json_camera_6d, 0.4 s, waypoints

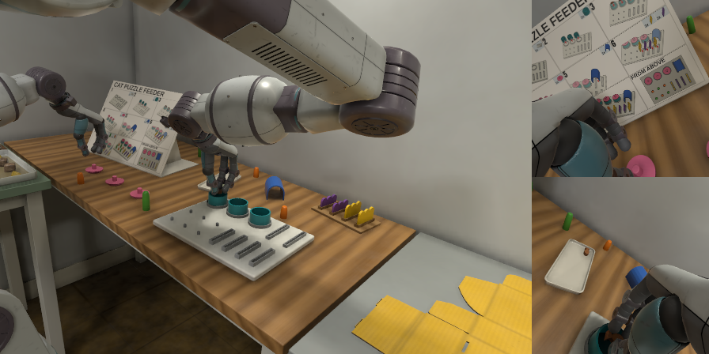R -131 26 1033, -7 93 37, 63 -25 73, 8, tips 21 43 154, 34 71 154, 9 71 154. L -582 -93 1230, -8 93 36, -42 30 -86, 22, tips 21 -37 153, 34 -79 155, 9 -80 155. Base. Camera 473, 8 -93 -35
{"right": {"position": [-0.131, 0.026, 1.033], "rotation": [-0.771, -0.285, 0.569, 0.633, -0.248, 0.733], "gripper": 0.008, "thumb": [0.021, 0.043, 0.154], "index": [0.034, 0.071, 0.154], "middle": [0.009, 0.071, 0.154]}, "left": {"position": [-0.582, -0.093, 1.230], "rotation": [0.905, 0.219, -0.365, -0.418, 0.296, -0.859], "gripper": 0.022, "thumb": [0.021, -0.037, 0.153], "index": [0.034, -0.079, 0.155], "middle": [0.009, -0.080, 0.155]}, "base": [0.000, 0.000, 0.000]}

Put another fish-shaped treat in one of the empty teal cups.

{"right": {"position": [-0.130, 0.022, 1.032], "rotation": [-0.772, -0.285, 0.569, 0.633, -0.248, 0.734], "gripper": 0.015, "thumb": [0.021, 0.038, 0.153], "index": [0.034, 0.077, 0.154], "middle": [0.009, 0.077, 0.154]}, "left": {"position": [-0.582, -0.093, 1.229], "rotation": [0.905, 0.219, -0.365, -0.418, 0.296, -0.859], "gripper": 0.022, "thumb": [0.022, -0.038, 0.153], "index": [0.034, -0.080, 0.155], "middle": [0.009, -0.080, 0.155]}, "base": [0.000, 0.000, 0.000]}
